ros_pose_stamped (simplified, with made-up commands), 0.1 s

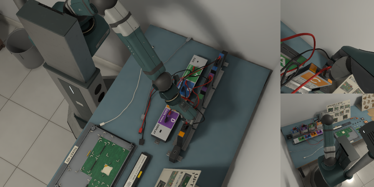R -115 -628 177, -12 -7 -99, -15 -98 8, 0, tips 11 40 124, 18 56 125, 7 45 63. Base. Camera -589 -782 1431, 35 28 -89, 49 -87 -7
pose: {position: {x: -0.1146, y: -0.6279, z: 0.1765}, orientation: {x: 0.994, y: -0.078, z: -0.059, w: 0.038}}
gripper: {position: 0.0000}
thumb: {thumb_x: 0.0115, thumb_y: 0.0396, thumb_z: 0.1239}
index: {index_x: 0.0180, index_y: 0.0557, index_z: 0.1255}
middle: {middle_x: 0.0066, middle_y: 0.0454, middle_z: 0.0633}
base: {forward: 0.0000, left: 0.0000, turn_left: 0.000}

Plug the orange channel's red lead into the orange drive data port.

pose: {position: {x: -0.1129, y: -0.6291, z: 0.1773}, orientation: {x: 0.994, y: -0.079, z: -0.058, w: 0.038}}
thumb: {thumb_x: 0.0159, thumb_y: 0.0540, thumb_z: 0.1190}
index: {index_x: 0.0191, index_y: 0.0410, index_z: 0.1196}
middle: {middle_x: 0.0066, middle_y: 0.0454, middle_z: 0.0630}
base: {forward: -0.0001, left: 0.0000, turn_left: 0.000}
